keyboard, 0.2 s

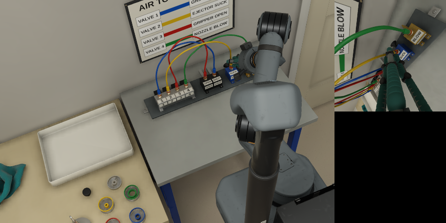R 112 1297 1147, -39 69 61, 91 37 17, 20. Base. Camera 1403, -10 81 57, 99 13 0

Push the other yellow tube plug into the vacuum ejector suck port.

> a1 f1 w4 x20
